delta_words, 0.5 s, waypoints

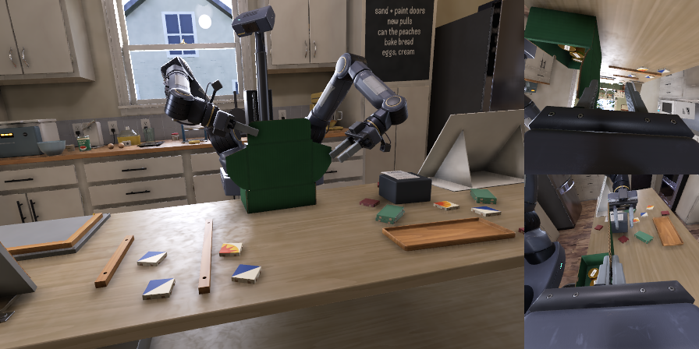R -29 62 845, 89 41 21, 21 6 -98, 2. L 223 152 851, -82 56 -14, 20 5 -98, 47. Base. Camera 1142, -1 22 97, 100 6 0

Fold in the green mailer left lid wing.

R left 1 up 1 tipaway 0 close 2 L left 12 near 2 tipaway 0 B500500500
